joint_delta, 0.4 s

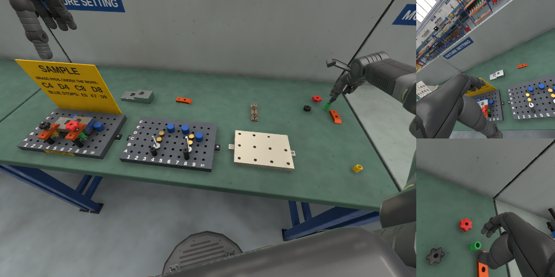R joints 91 61 -110 43 82 -46 38, 542 -688 74, 0 1 -100, 68 -73 -1, 36, tips 15 22 124, 24 73 126, 6 73 125, -10 41 66, -21 39 60. L joints 120 42 -72 103 87 -104 60, 429 164 429, 0 0 -100, -100 0 0, 96, tips 15 12 123, 21 -106 124, 4 -106 125, -13 -107 122, -28 -104 102. Torso joints 338. Base. Head -12 51. Camera 72 -18 543, 60 -13 -79, -21 -98 0

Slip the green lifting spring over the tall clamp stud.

R484489478488502521538501t500499500i500500500m500501500r500500500l500499500 B500500500
